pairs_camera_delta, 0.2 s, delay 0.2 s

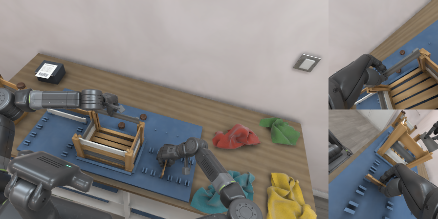R 1 252 1035, -11 63 77, -96 -27 7, 4, tips 15 35 125, 24 54 126, 6 54 126, -10 40 66, -22 39 59. L -231 15 996, -11 62 78, -28 73 -62, 1, tips 15 -40 125, 23 -56 126, 7 -56 126, -10 -43 56, -22 -41 51. Base. Camera 1003, 11 -63 -77

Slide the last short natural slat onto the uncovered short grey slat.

R: position x=+0 y=+0 z=+1 grip=-4 thumb thumb_x=+1 thumb_y=+13 thumb_z=-4 index index_x=-1 index_y=-3 index_z=-3 middle middle_x=-1 middle_y=-6 middle_z=-2 ring ring_x=+0 ring_y=+0 ring_z=-4 little little_x=+1 little_y=+0 little_z=-3 | L: position x=-1 y=+5 z=+7 rotation rx=+0.5 ry=-0.7 rz=+0.6 grip=-1 thumb thumb_x=+1 thumb_y=-13 thumb_z=-5 index index_x=-1 index_y=+8 index_z=-3 middle middle_x=-1 middle_y=+6 middle_z=-3 ring ring_x=+0 ring_y=+0 ring_z=+0 little little_x=+0 little_y=+0 little_z=+0 | base forward=+0 left=+0 turn_left=+0.0
